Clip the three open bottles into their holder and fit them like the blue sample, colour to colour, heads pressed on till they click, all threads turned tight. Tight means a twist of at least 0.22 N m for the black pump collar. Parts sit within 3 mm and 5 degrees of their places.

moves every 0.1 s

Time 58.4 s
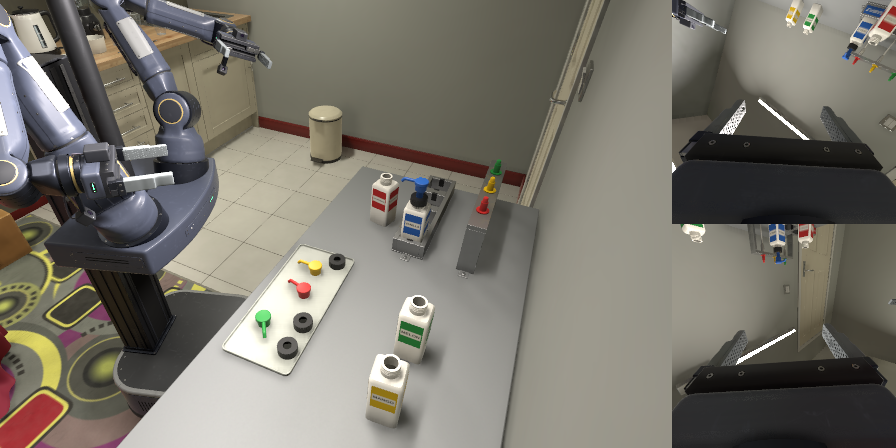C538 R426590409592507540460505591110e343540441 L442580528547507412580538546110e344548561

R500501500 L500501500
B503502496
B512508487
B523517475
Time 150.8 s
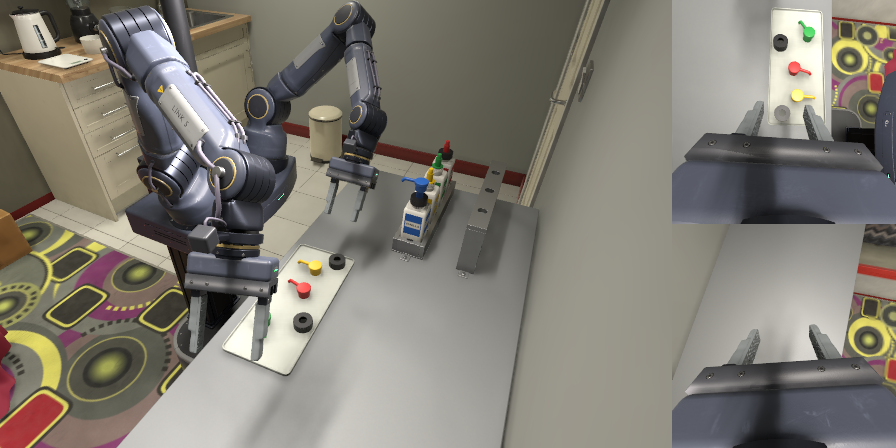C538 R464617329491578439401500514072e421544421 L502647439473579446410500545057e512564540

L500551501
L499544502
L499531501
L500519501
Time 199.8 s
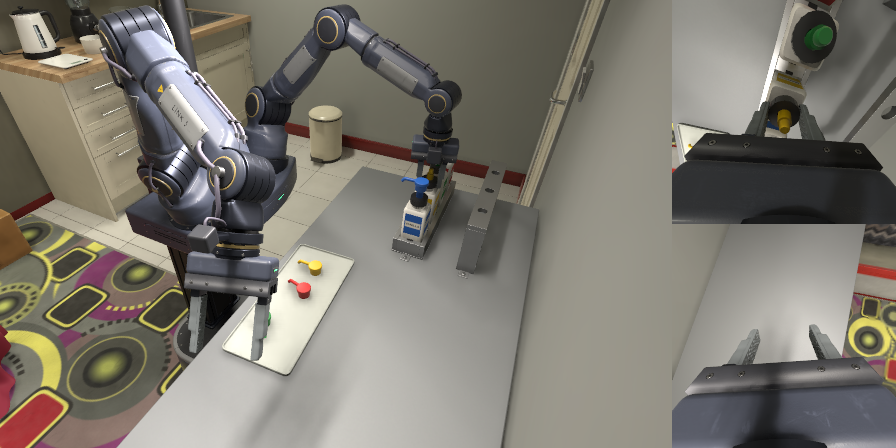C538 R464617329491578439401500514072e421544421 L561645477500600500595500469041e500558517

L499501501500554500500
L499500501500554500500
L500500501500555500500
L500501501500554500500
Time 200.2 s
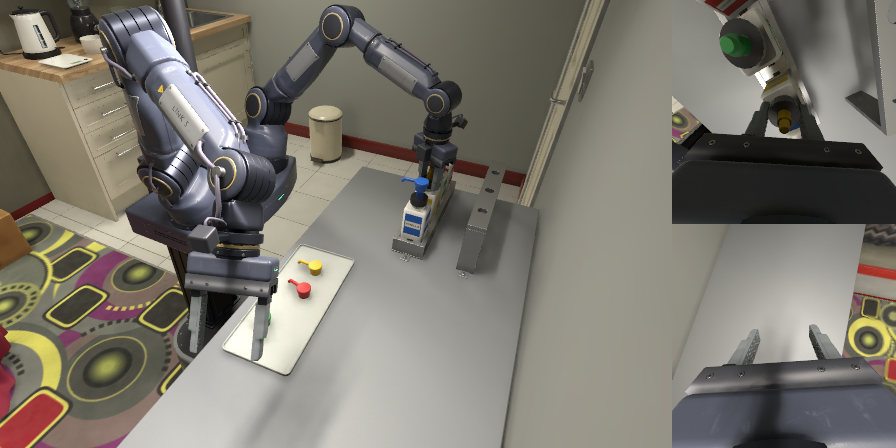C538 R464617329491578439401500514072e421544421 L561645477500600500543500410041e503559522

L500501501500554500500
L500501501500555500500
L500501501500554500500
L500501500500555500500e510506512
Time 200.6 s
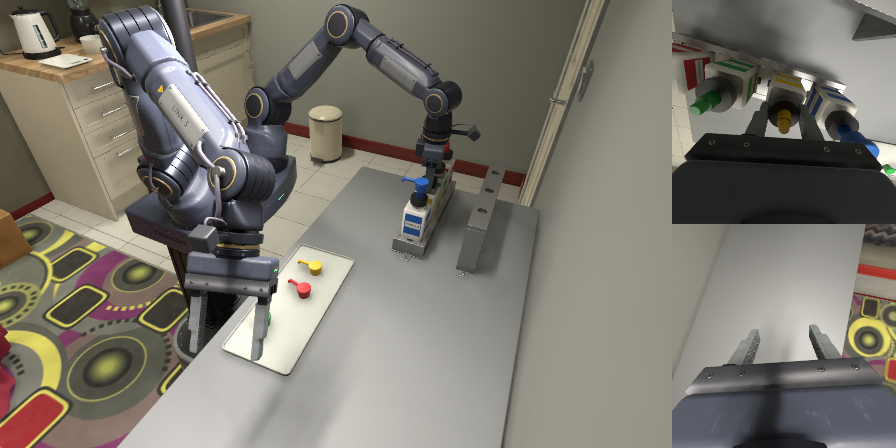C538 R464617329491578439401500514072e421544421 L561646477500600500464500407041e506560527

L500501500500555500500
L500501500500555500500
L500501500500554500500
L500501500500555500500
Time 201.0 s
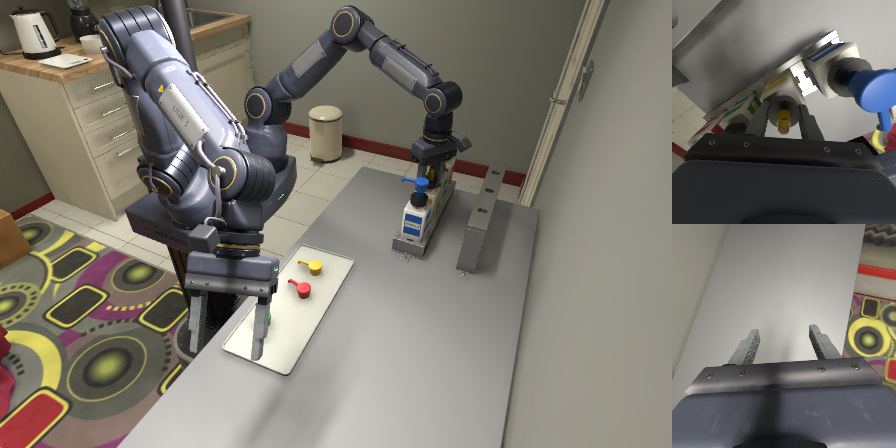C538 R464617329491578439401500514072e421544421 L561646477500600500407500462041e510563531

L499500499500554500500
L499501499500555500500
L499501499500554500500
L499501499500555500500
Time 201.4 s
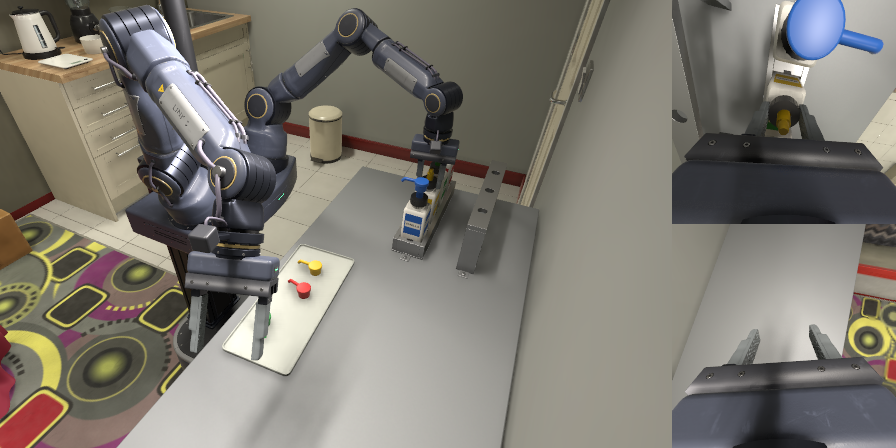C538 R464617329491578439401500514072e421544421 L561646477500600500409500542041e513565535

L499501499500554500500
L498501499500555500500
L498501500500555500500
L498501500500554500500
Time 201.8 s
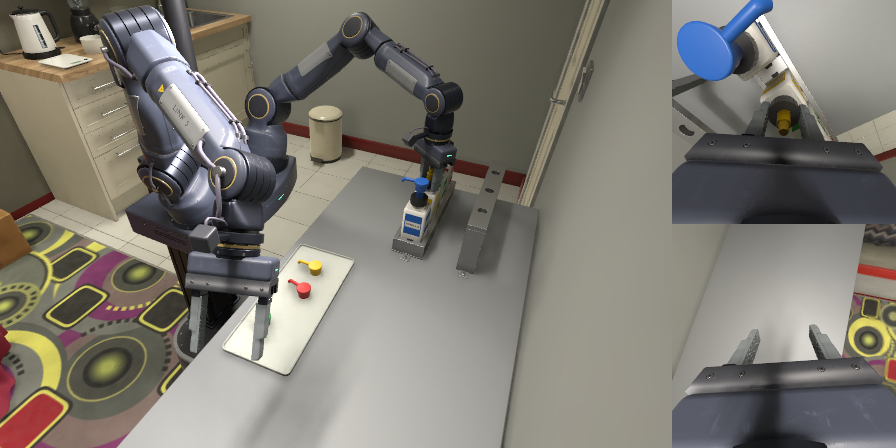C538 R464617329491578439401500514072e421544421 L561646477500600500468500595041e515568538

L498501500500555500500
L498501500500555500500e508511507
L498500500500554500500
L498501500500554500500
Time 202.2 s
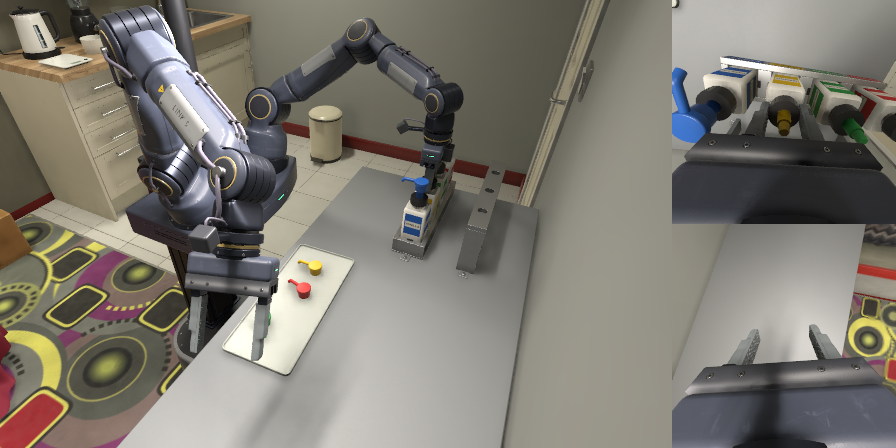C538 R464617329491578439401500514072e421544421 L561646477500600500547500588041e518572541

L498500501500542500500
L498500501500521500500
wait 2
L498500501500501500513
hold
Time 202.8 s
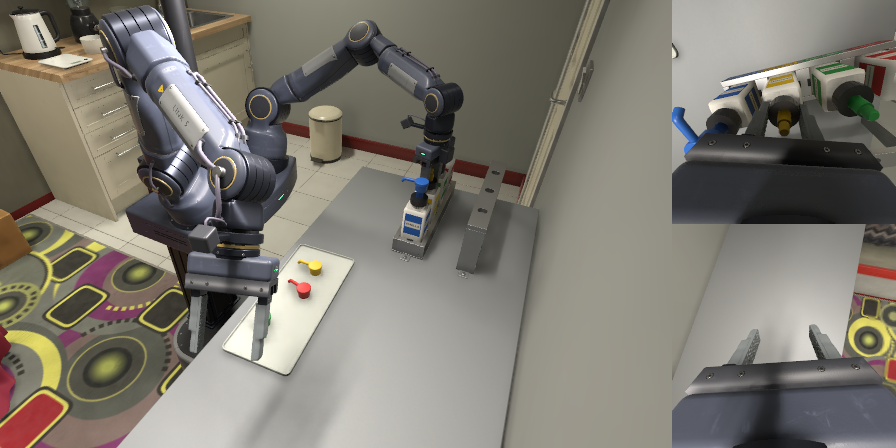C538 R464617329491578439401500514072e421544421 L561646477500600500569500572041e519574542

hold
hold
hold
hold
L500500501
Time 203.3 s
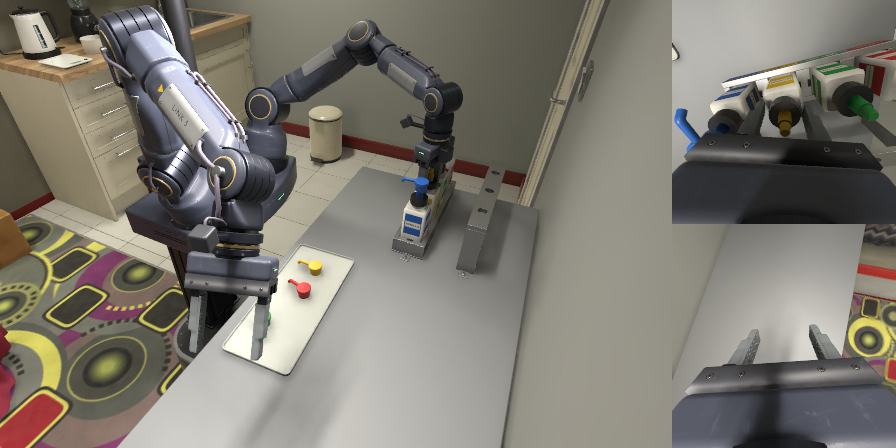C538 R464617329491578439401500514072e421544421 L561646477500600500570500571054e519573542

L500491501
L499479501
L498464500
R499500501 L495456498501497501496
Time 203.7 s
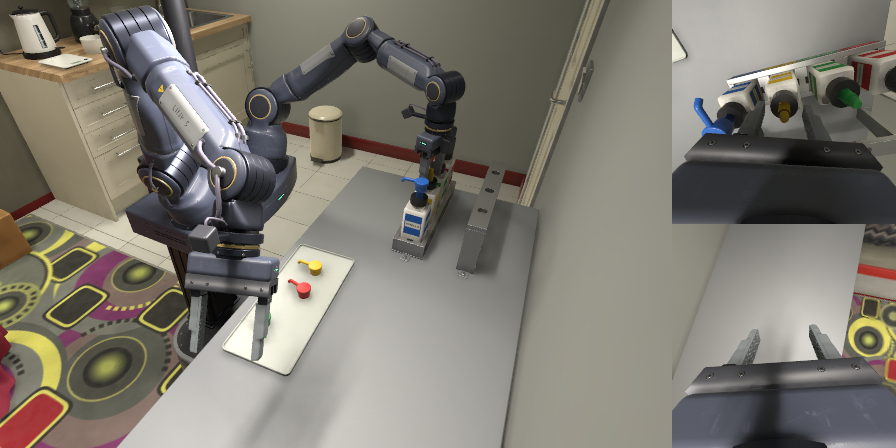C538 R464617329491578439401500514072e421544421 L561637477500600500570500571054e517570542

L483461490502485503500
L470473482504473505500
L461489476504466507500
L459503474504464508500
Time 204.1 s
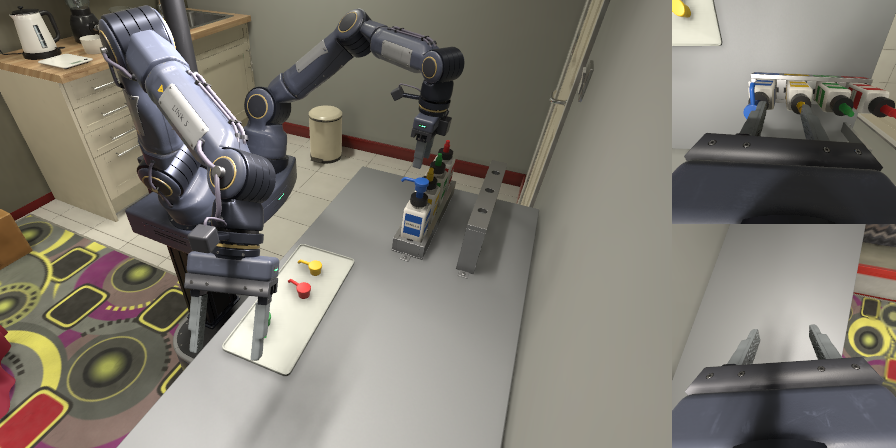C538 R464617329491578439401500514072e421544421 L550625470493600503542501591050e513566535

L457512473503462509500
L457516472501462509500
L458517472499463509500
L457517471498462509500e499499496
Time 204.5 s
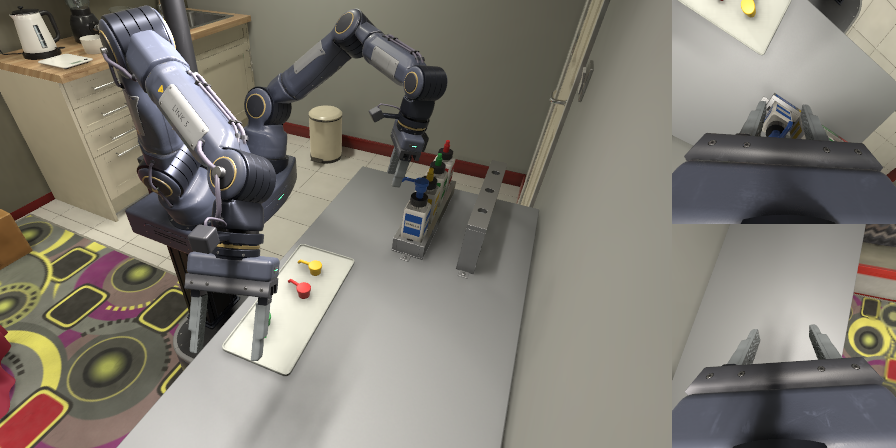C538 R464617329491578439401500514072e421544421 L532630457479598497487500599050e511565530

L458518470497461509500
L460517470496463508500
L460517469495462508500
L460517469493461507500
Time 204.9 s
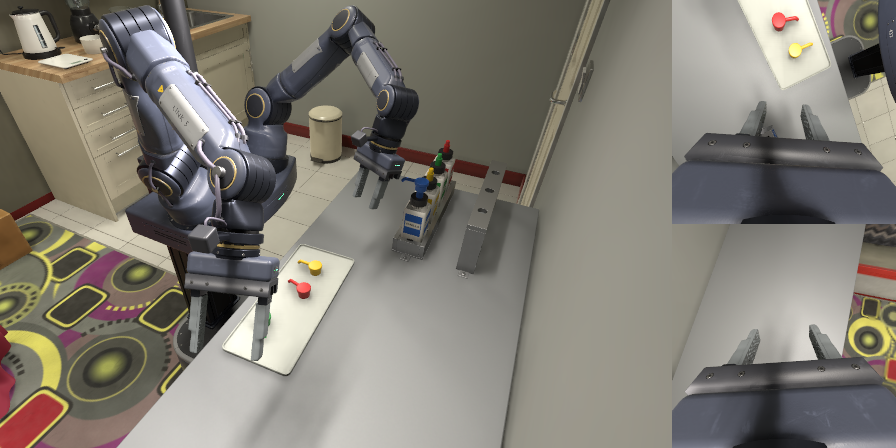C538 R464617329491579439401500514072e421544421 L514638443474594479436500577050e509562529

L462517469492462506500
L462517469492462505500
L463518469491462503500
L465518470491463502500
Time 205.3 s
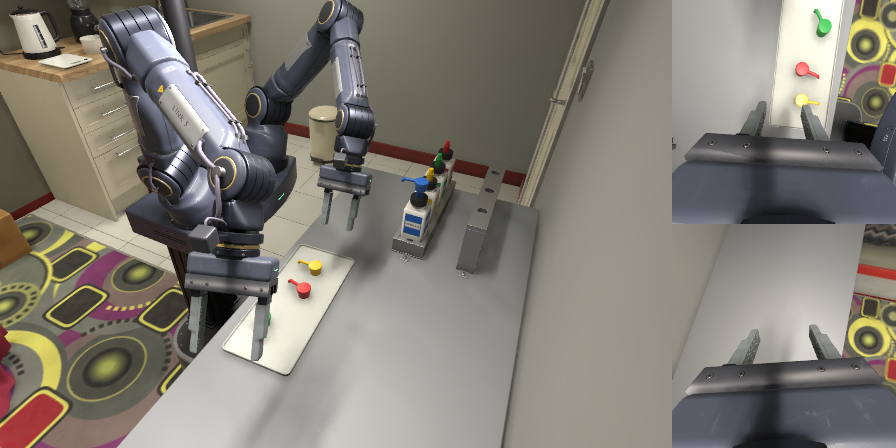C538 R464617329491578439401500514072e421544421 L498646430486589456405500530050e500556523

L469518474492467501500
L473517479493471500500
L476519481493474499500
L477526482493475499500
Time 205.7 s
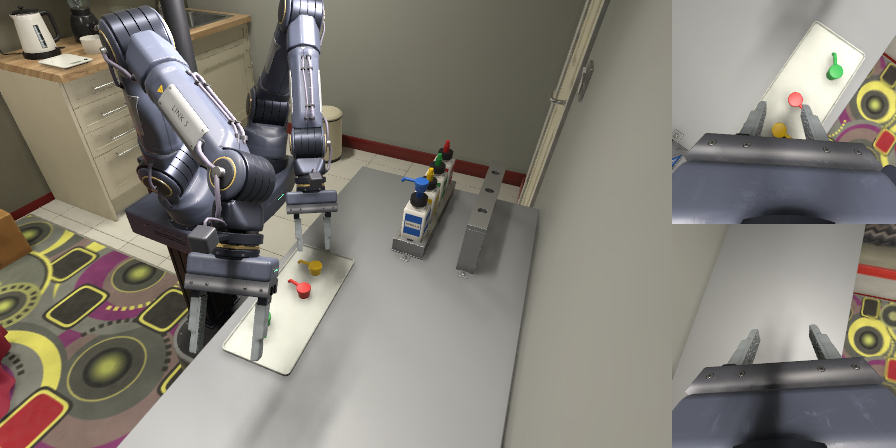C538 R464617329491579439401500514072e421544421 L486654419508584446401499485050e475549506

L479531484494477498500
L487528489496485497500
L494522495497492498500
L500512500
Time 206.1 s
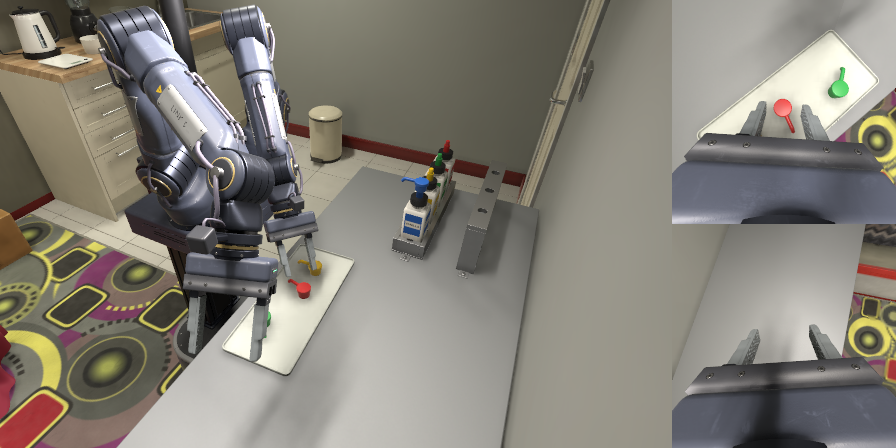C538 R463617329491579439401500514072e421544421 L480665414523580444408500462050e449555489

hold
L499501501
hold
hold
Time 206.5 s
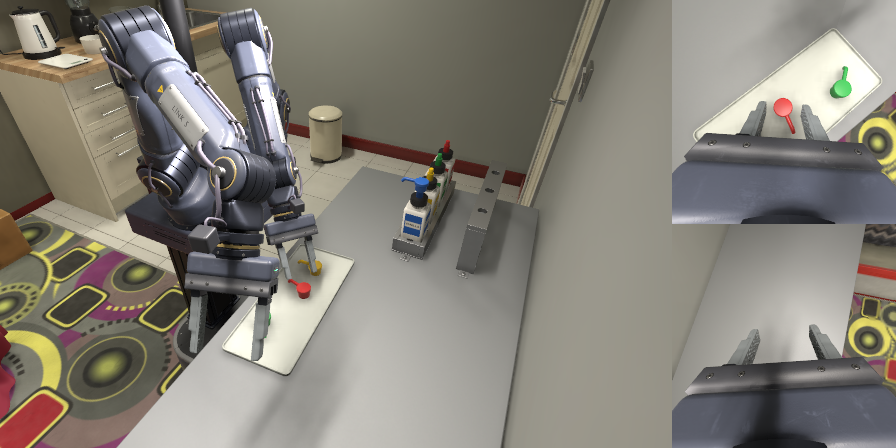C538 R464617329491579439401500514072e421544421 L480666414523580444408500461050e448556488

hold
L501507497
L503514493
L503519493
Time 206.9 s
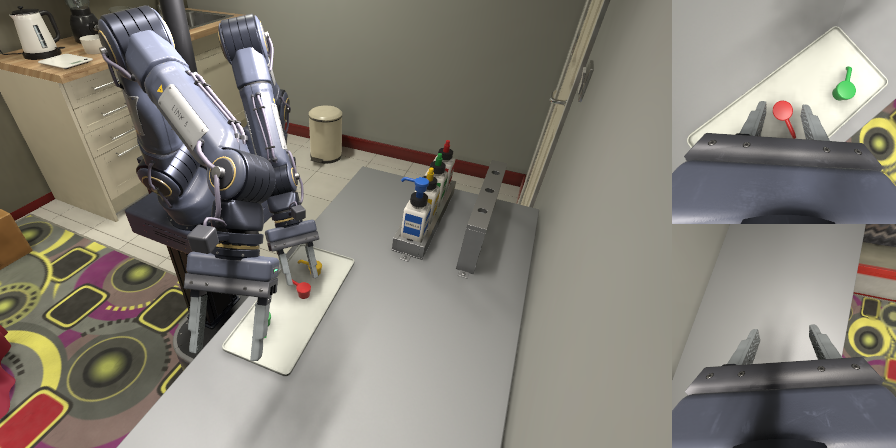C538 R464617329491579439401500514072e421544421 L481670412523580444408500462050e449559486

L502520496500500500490
L501517498
L500510500
L500505502
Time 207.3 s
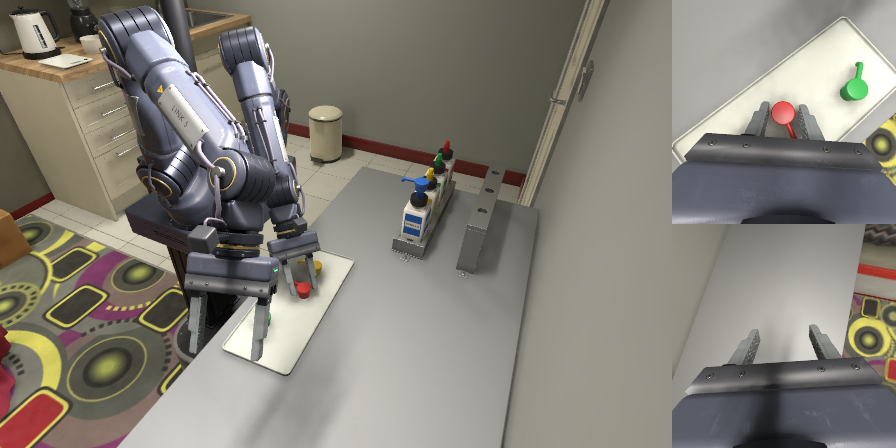C538 R464617329491579439401500514072e421544421 L482676411523580444408500462040e449563481

L500502502
hold
L499500501500500500460
hold
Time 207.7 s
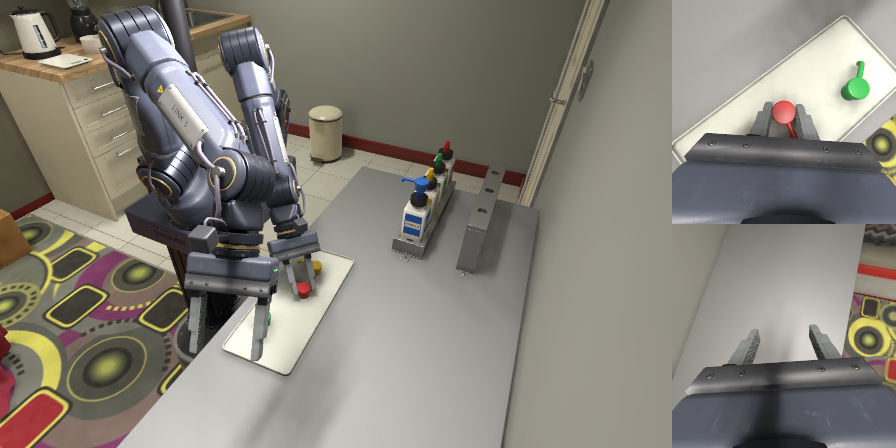C538 R464617329491579439401500514072e421544421 L482676411523580444408500462032e449564481

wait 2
L500499501
L501491502
L504482505
L514477516500499500500
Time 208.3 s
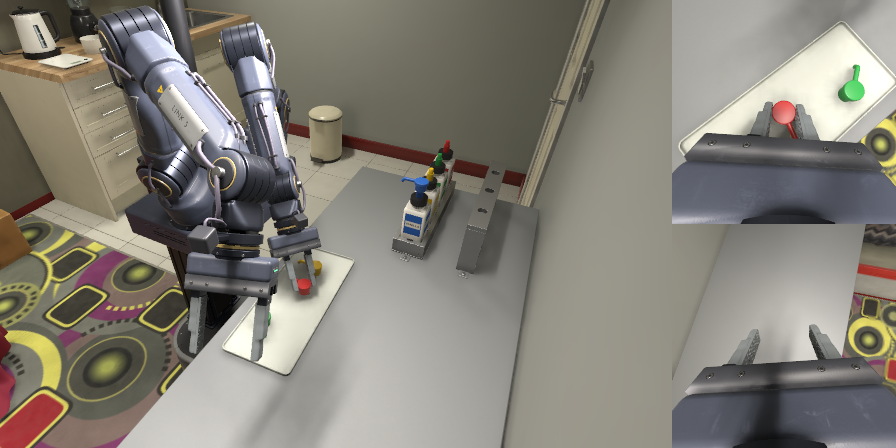C538 R464617329491579439401500514072e421544421 L482672411523580444408500462032e450561484

L525476527500498500500
L531478534500498500500
L534479537500498500500
L535480538500497500500
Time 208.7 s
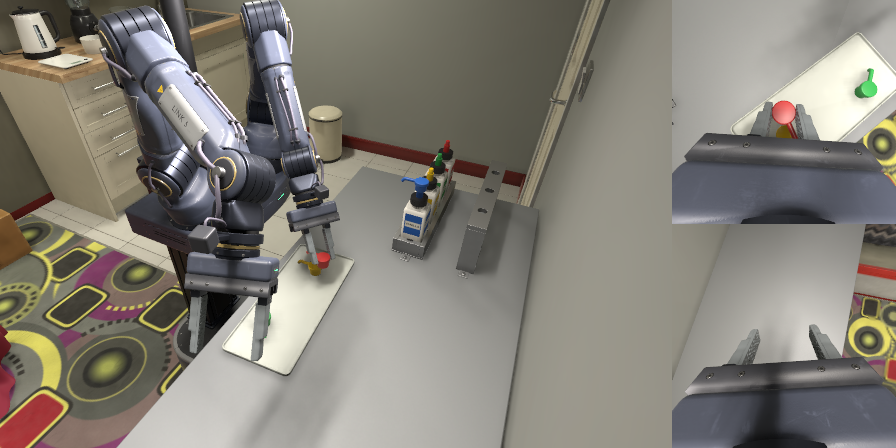C538 R464617329491579439401500514072e421544421 L495662425524580445409500459032e461551497

L535481538
L535481538500498499500
L535481538500497500500
L535482537500497500500
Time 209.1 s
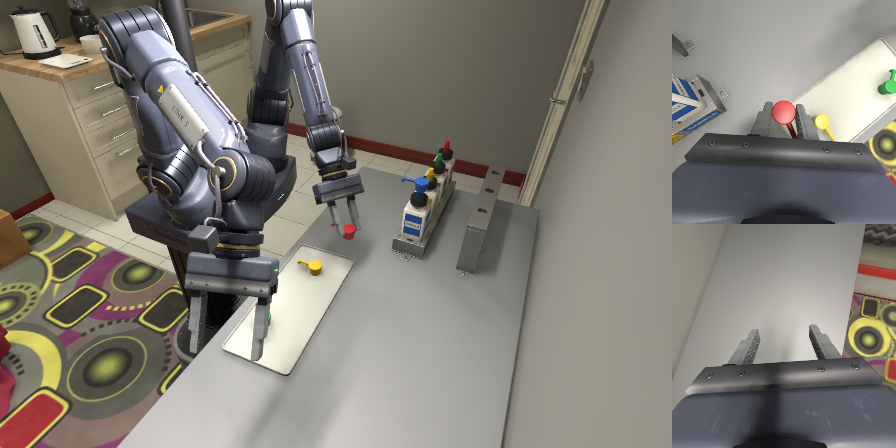C538 R464617329491579439401500514072e421544421 L510654440527580446410500456032e473544514

L535482538500498500500
L535482538500498500500
L535481538500497500500
L534482537
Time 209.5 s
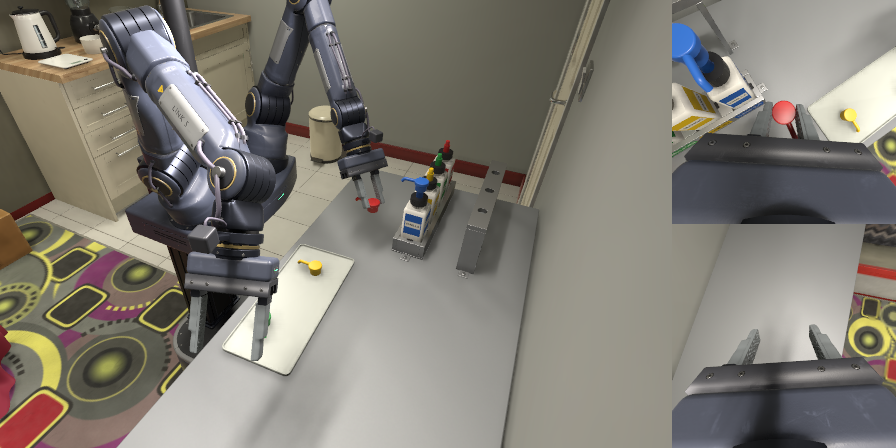C538 R464617329491579439401500514072e421544421 L525645457529580447412500452032e483543536

L535481537500498500500
L535482537500497500500
L534482537500497500500
L535482538500497500500
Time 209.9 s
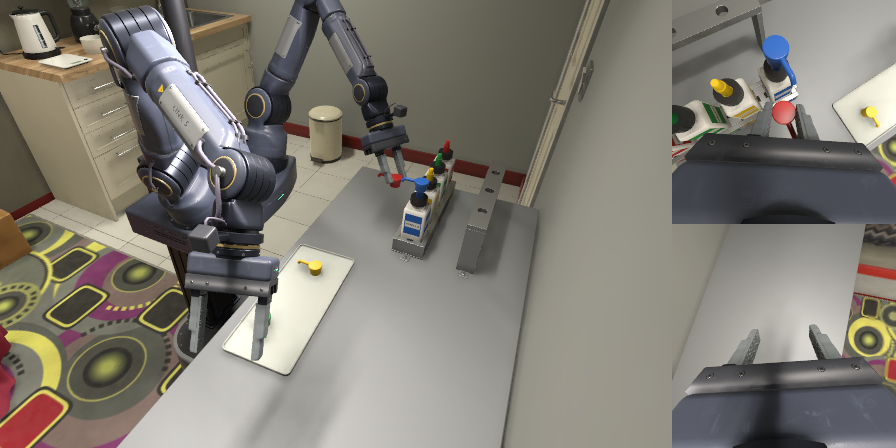C538 R464617329491579439401500514072e421544421 L541637472530580448414500449032e486544555

L535482538
L534482537500498500500
L535481538500497500500
L535482537
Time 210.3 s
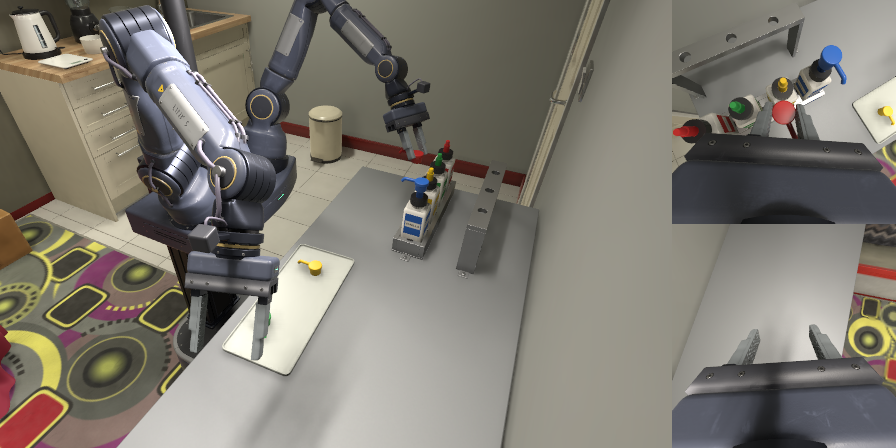C538 R464617329491578439401500514072e421544421 L556628489532580449416500446032e485546565

L535482538500498500500
L536484538500497500500
L536487538500497499500
L533495536500497499500
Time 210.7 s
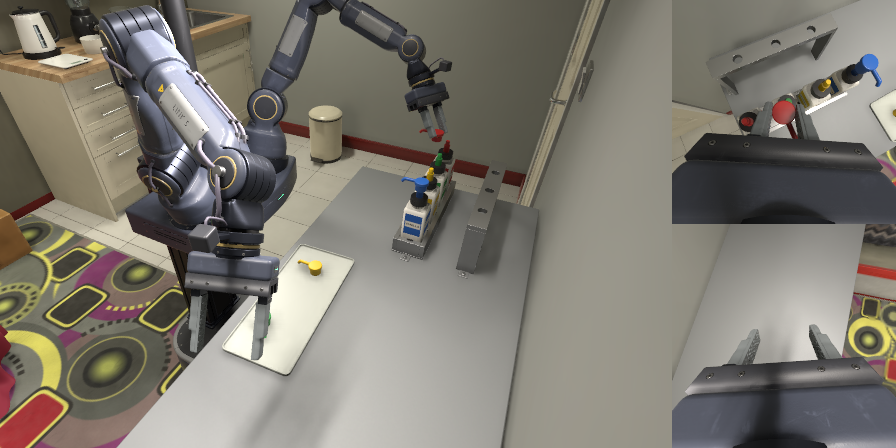C538 R464617329491578439401500514072e421544421 L571621505534580450417500444032e487548569

L531502535
L521511523
L510515511500499500500
L503511504
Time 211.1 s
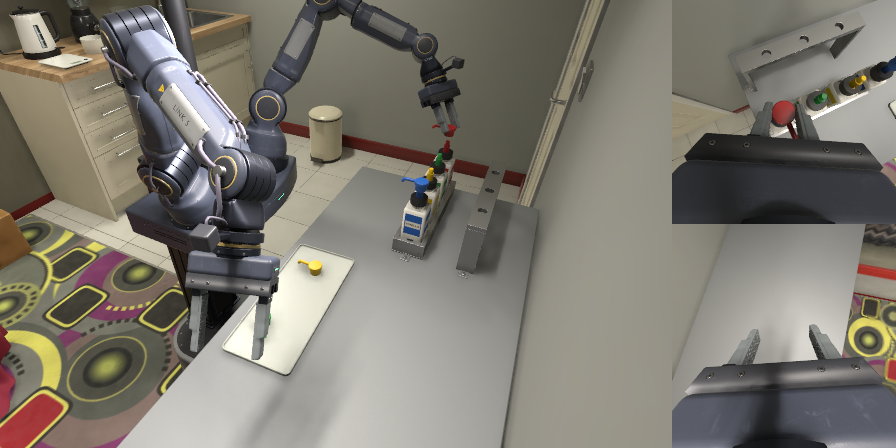C538 R464617329491578439401500514072e421544421 L581625515535580451418500442032e492552571

hold
hold
hold
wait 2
L498501499
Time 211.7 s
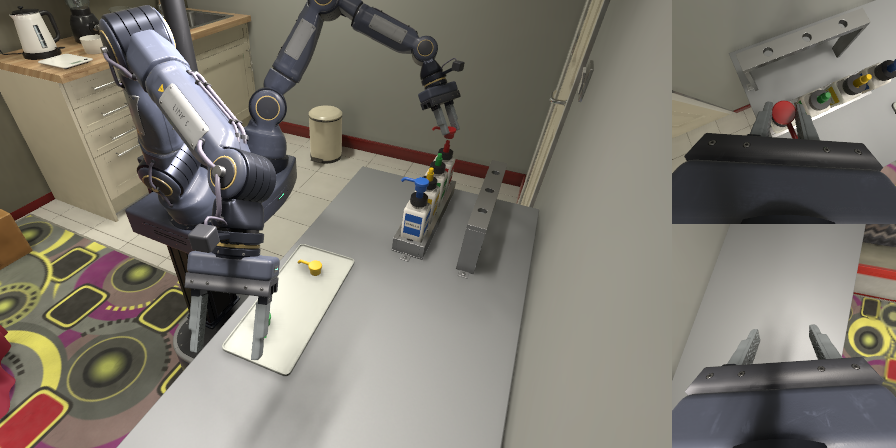C538 R464617329491578439401500514072e421544421 L581626515535580451419500442032e492552571

hold
hold
L499500501
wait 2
L499504501
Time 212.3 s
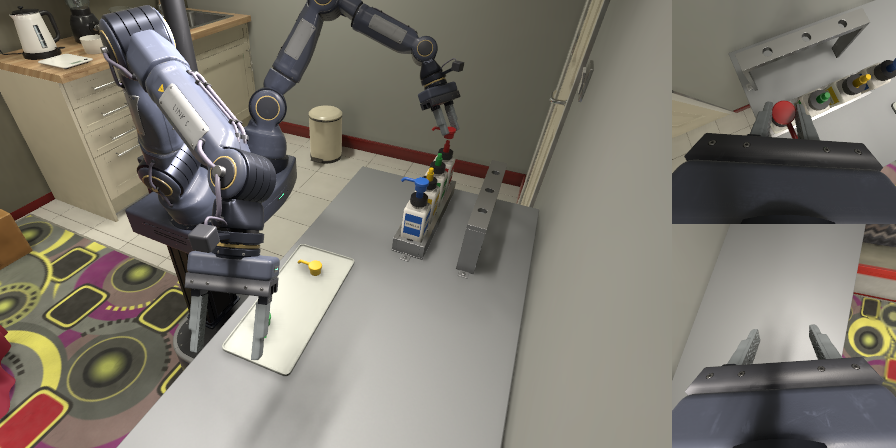C538 R464617329491578439401500514072e421544421 L581626515535580451419500442032e492552571

L500508502
L500509501
L499508500
L498510500
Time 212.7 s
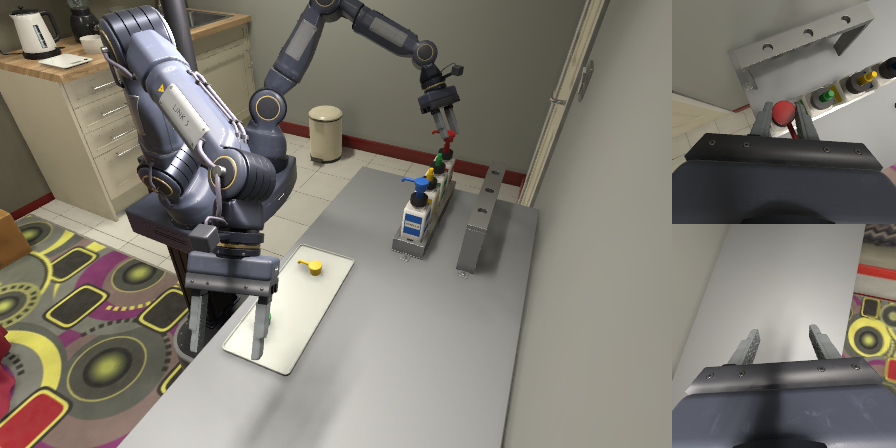C538 R464617329491578439401500514072e421544421 L581629515535580451419500442032e493553571

L498512501
L499514501
L499515501
L499515501
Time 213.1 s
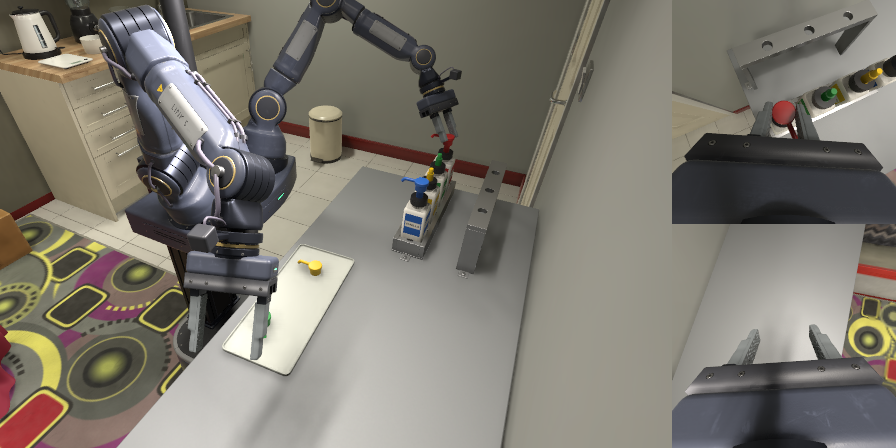C538 R463617329491578439401500514072e421544421 L581632515536579451419500442032e495554572

L499510501
L499504501
L499499501
L499498501
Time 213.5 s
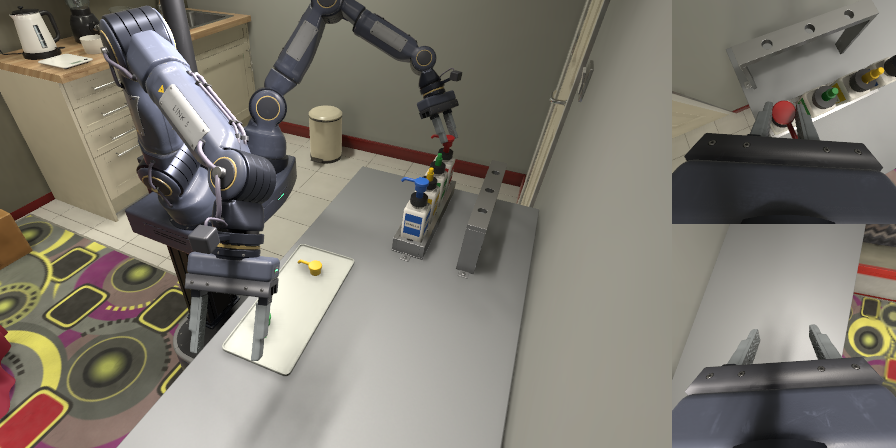C538 R464617329491578439401500514072e421544421 L581632515535580451419500442032e494554572

hold
hold
hold
L499498501500500499516
hold
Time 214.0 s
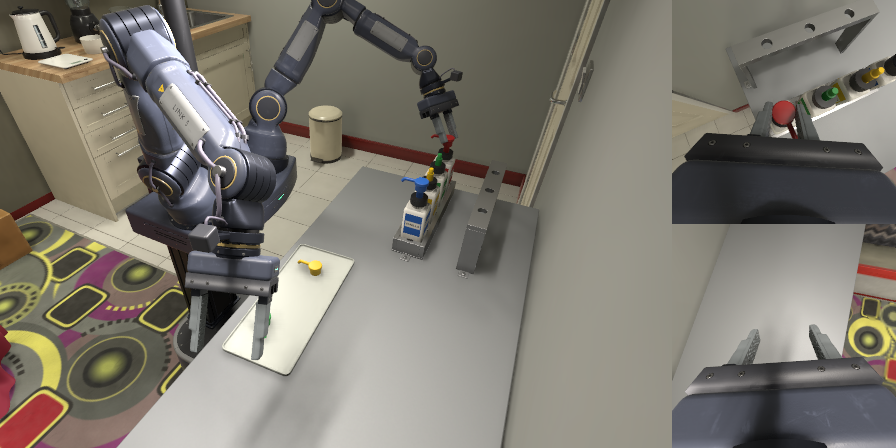C538 R464617329491578439401500514072e421544421 L581632515535580451419500442032e494554571

hold
hold
hold
hold
L498500500
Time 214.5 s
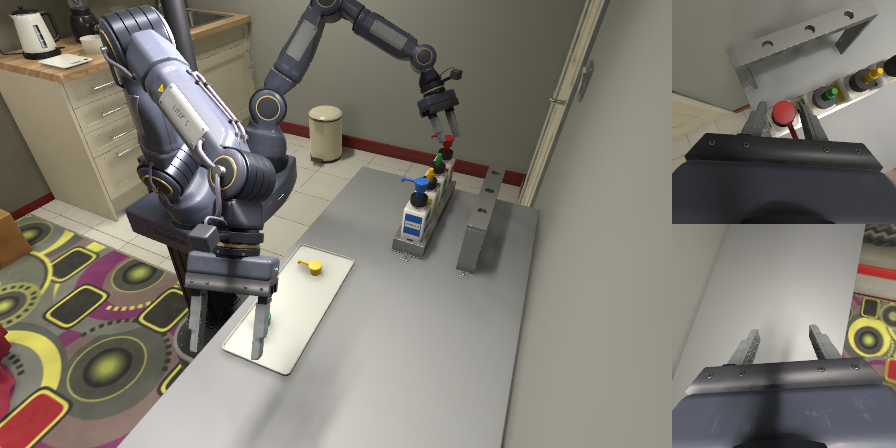C538 R464617329491578439401500514072e421544421 L582631515535580451419500442048e494553572

L498490500
L495481498
L484482487500498500503
L470489475500497501500
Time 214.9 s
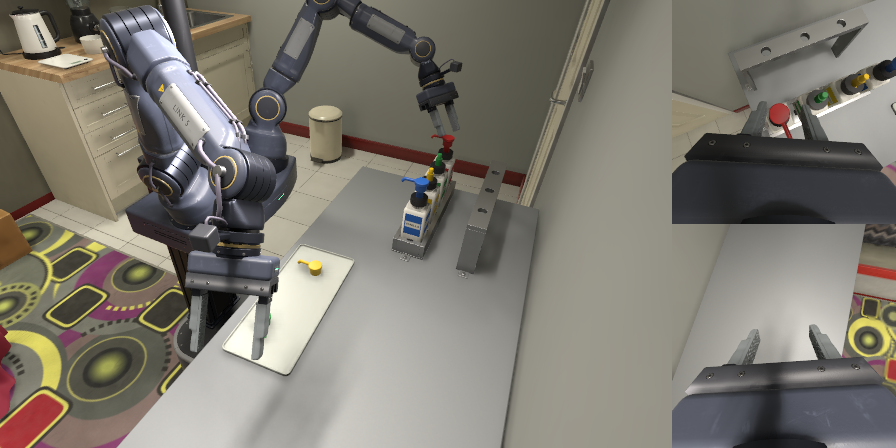C538 R464617329491578439401500514072e421544421 L579625513536580451419500441048e490550570

L462500468500497501500
L459509466501497500500
L458516465501496500500
L460518466500496500500
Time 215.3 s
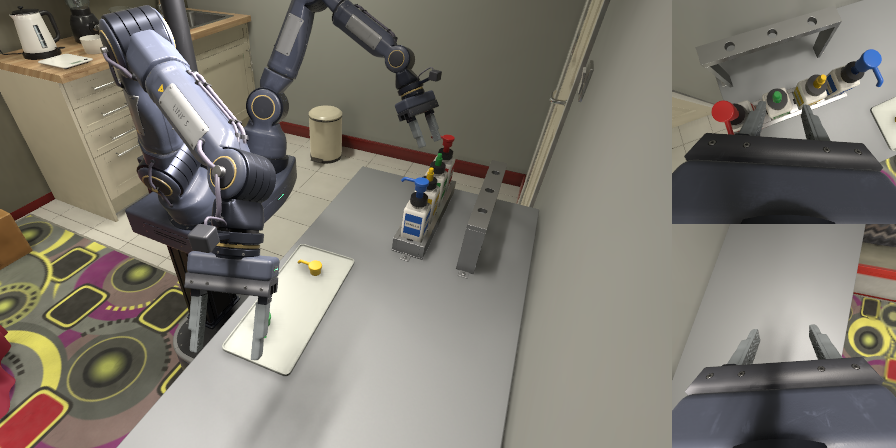C538 R464617329491578439401500514072e421544421 L562628498538580454423500437051e483545566

L460518467500497501500
L459518466500497501500
L460518467500496501500
L461518468501496501500
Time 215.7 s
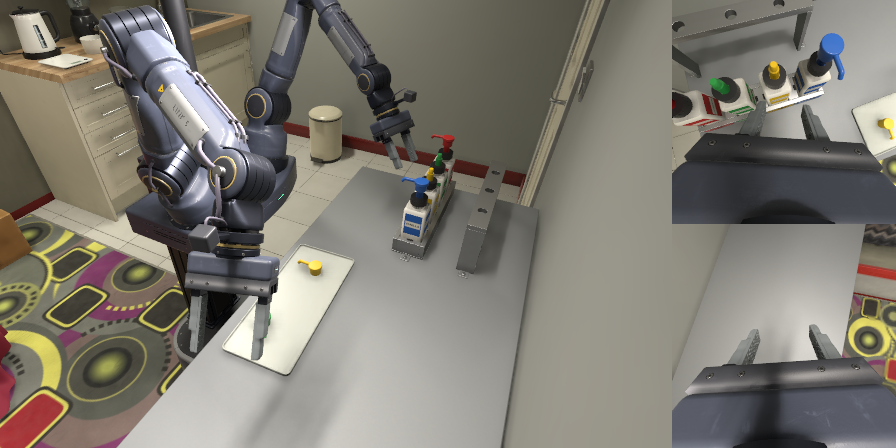C538 R464617329491578439401500514072e421544421 L545635484540581456426500433051e480542557

L461518467501497500500e493494465
L461518467500497500500e489494459
L461518467500496501500e480494451
L461518467500496501500
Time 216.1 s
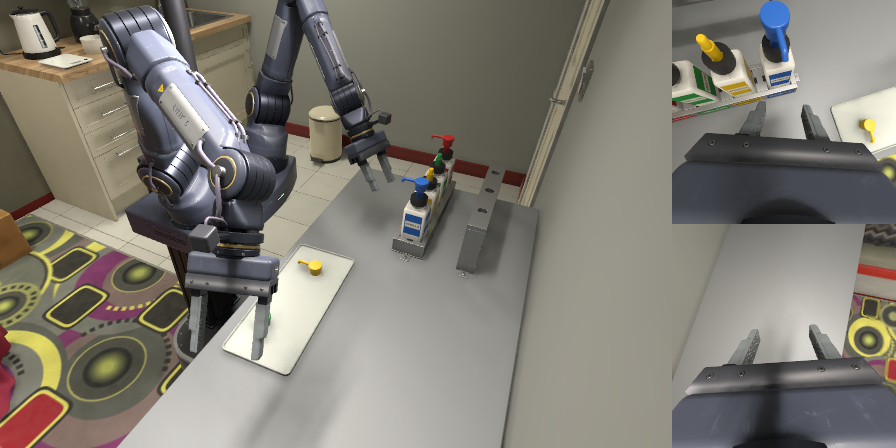C538 R464617329491578439401500514072e421544421 L529643469541582460430500429051e475539538

L460518467500497500500
L459518466500497500500
L458518466500496500500
L459519466500496501500
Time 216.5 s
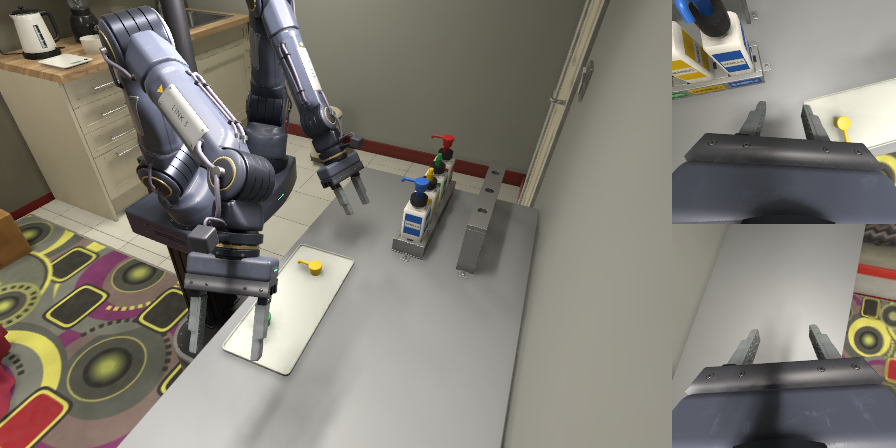C538 R464617329491579439401500514072e421544421 L512651454543582462434501425051e457541514

L459519466500497501500
L459520467500497501500
L460521468500497500500
L464521471500497500500
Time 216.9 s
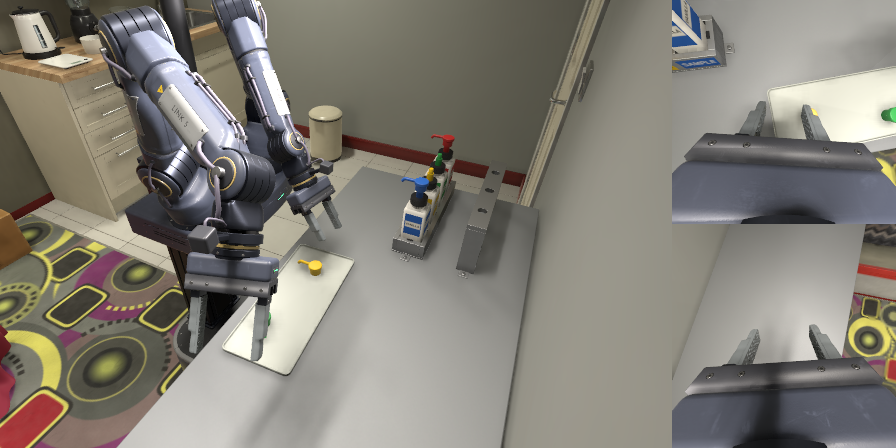C538 R464617329491579439401500514072e421544421 L495659440544583465438500422051e442548499

L471520476500497501500
L481517486
L491512494
L496505498
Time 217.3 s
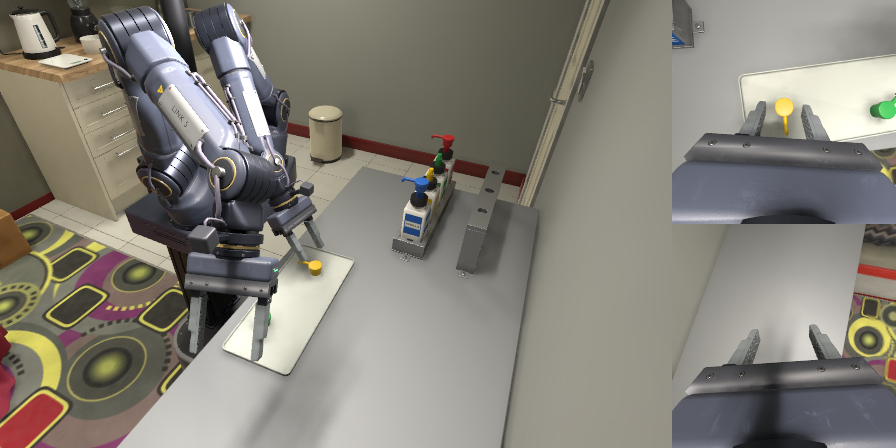C538 R464617329491579439401500514072e421544421 L486666432545583467440500420051e435555491

hold
hold
L500500502
hold
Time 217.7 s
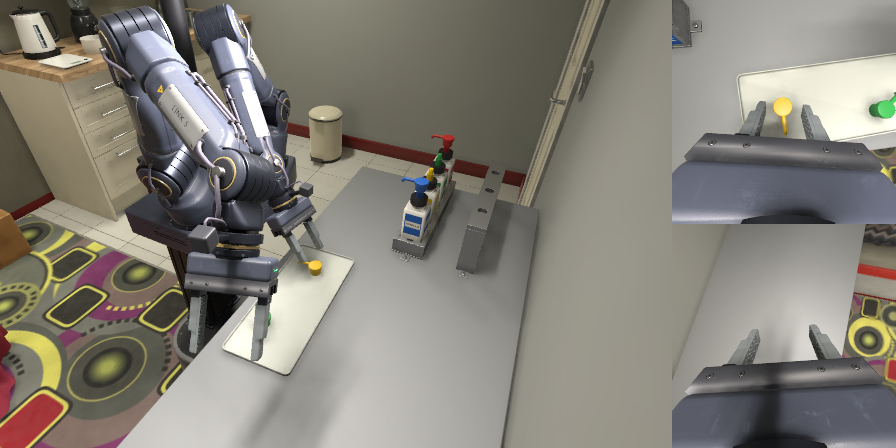C538 R464617329491579439401500514072e421544421 L486666432544583466440500420051e435555491

hold
L501500503
hold
hold
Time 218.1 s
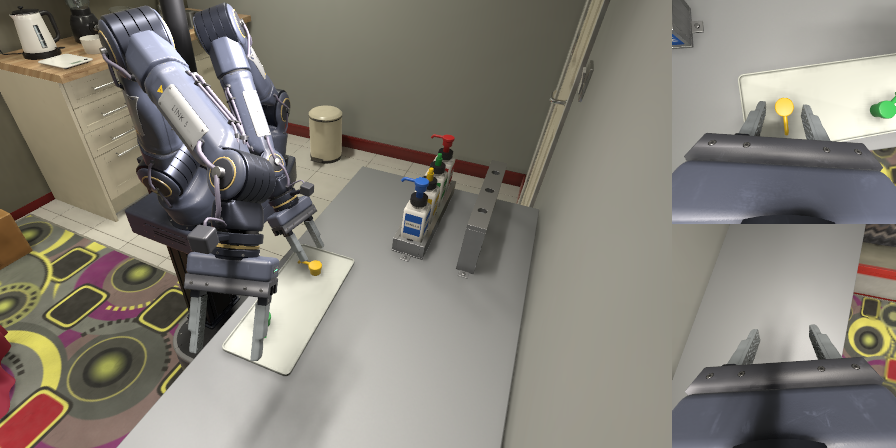C538 R464617329491579439401500514072e421544421 L486666432544583466440500420051e435555492

L500502501
L502507498
L505514495
L505519496
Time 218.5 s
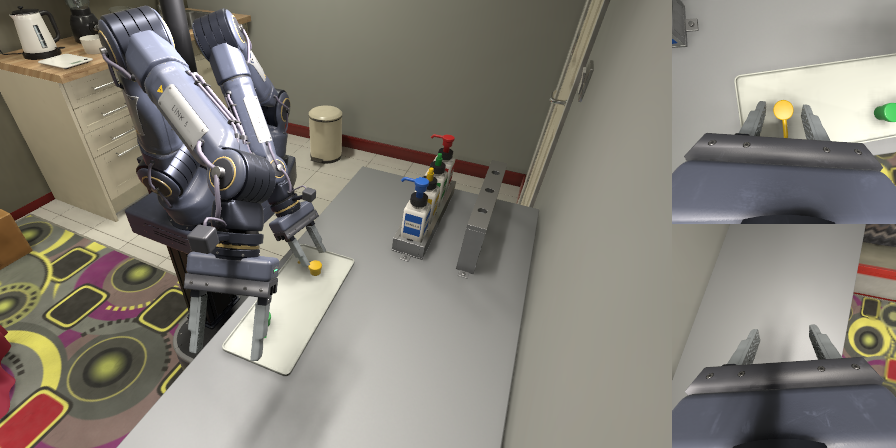C538 R464617329491579439401500514072e421544421 L487670430544583466440500420051e435557489

L504521498500500500489
L502517499
L500511500
L499506501
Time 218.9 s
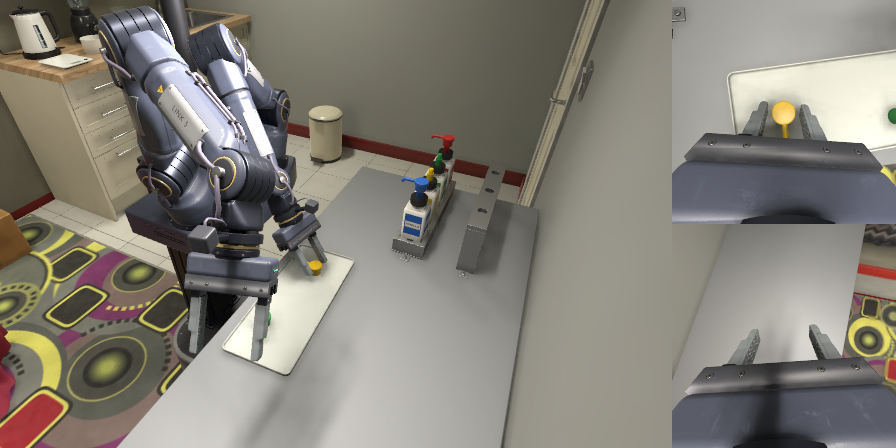C538 R464617329491579439401500514072e421544421 L488676430544583467440500420040e433563483

hold
hold
L500500501499500500460
hold
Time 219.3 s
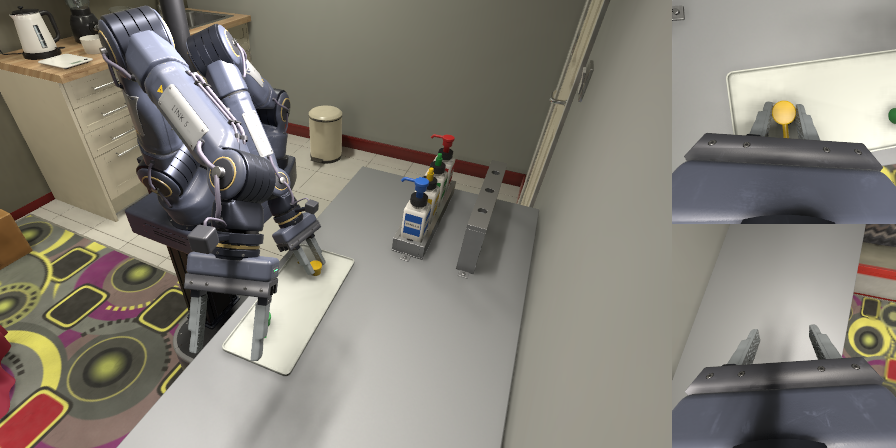C538 R464617329491579439401500514072e421544421 L488676430544583466440500420032e432564483

hold
hold
L500499502
L499490502
L499479501e516479516
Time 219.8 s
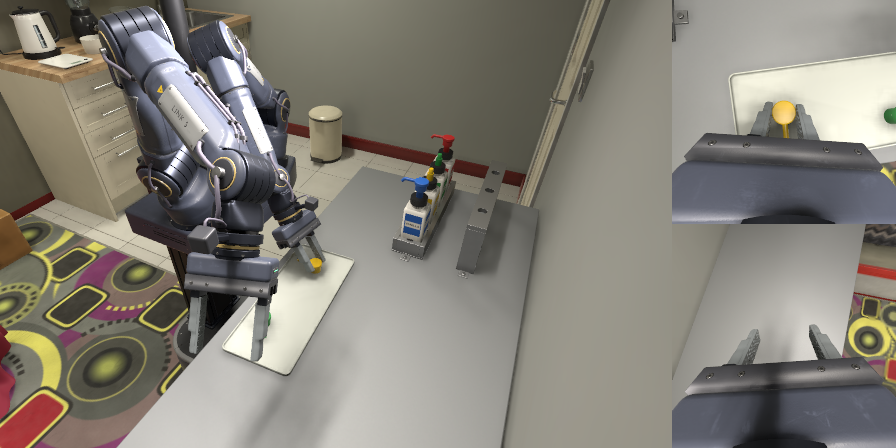C538 R464617329491579439401500514072e421544421 L488673430544583466439500420032e433562484

L499466501e525470526
L500455502e530466535
L502448503
L505446505
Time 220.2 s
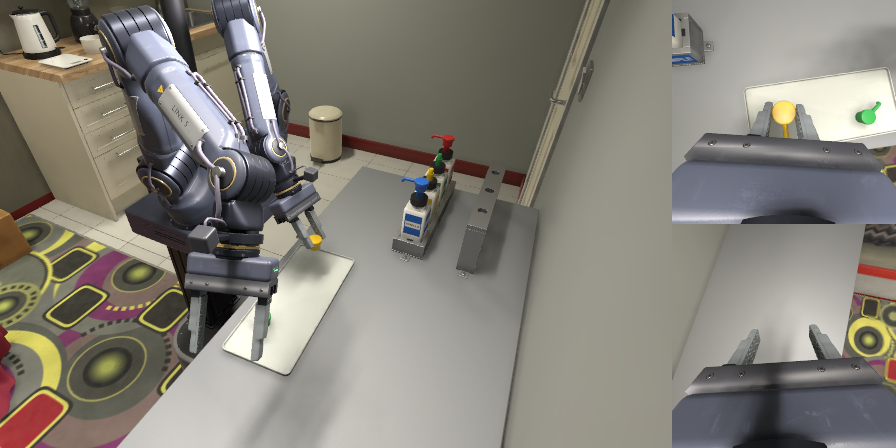C538 R464617329491578439401500514072e421544421 L489653430544583466440499420032e444549498

L512449509
L519452513
L527459518
L534466522
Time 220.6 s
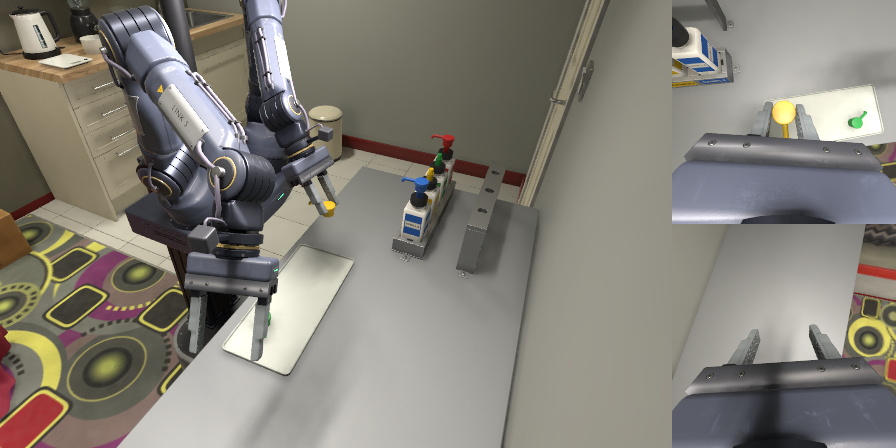C538 R464617329491579439401500514072e421544421 L498633436544583466439499420032e455540516

L540475526500499499500
L543482528
L544487529
L546489530
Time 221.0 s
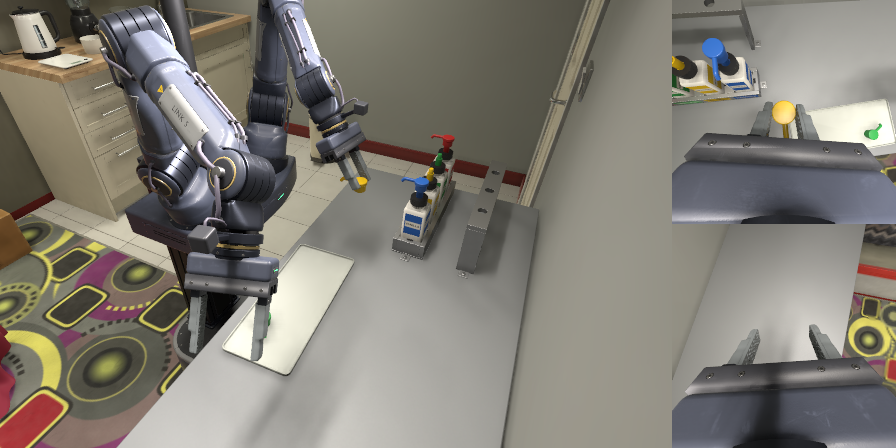C538 R464617329491579439401500514072e421544421 L517625448545583466440500420032e464538529

L546490530500499500500
L546490530
L546490530
L546491530
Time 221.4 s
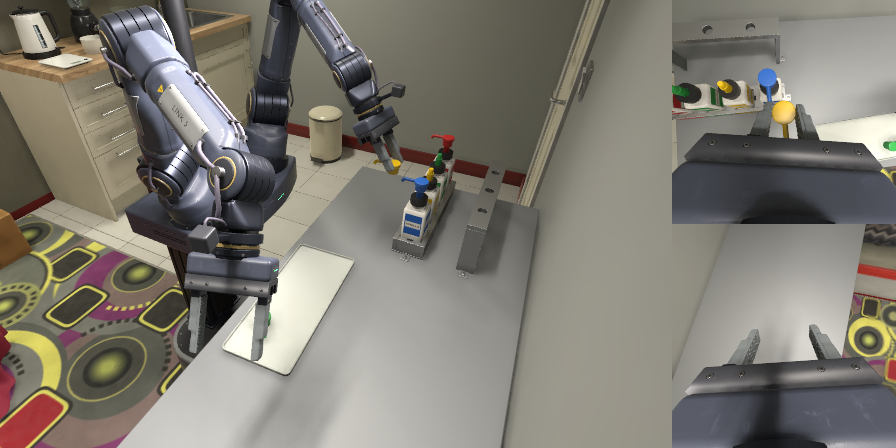C538 R464617329491579439401500514072e421544421 L537621461545583467441500420032e472538539

L546493530
L546496530
L543502529
L538510525
